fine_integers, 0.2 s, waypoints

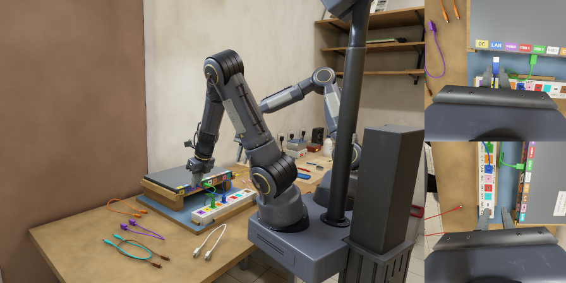R 433 20 209, 2 27 -96, 92 36 12, 26. L 427 261 142, 29 7 -96, 24 -97 0, 14. Base. Camera -485 773 543, 82 -53 -21, -54 -84 2
43262,2041,20870,-16600,-24791,-3656,2614,42661,26055,14232,-30508,-3796,-4625,1372,0,0,0

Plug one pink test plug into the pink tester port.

46672,-3964,22219,-16512,-27932,-2227,3227,42718,26014,11860,-30514,-3790,-4572,0,-5,-3,0
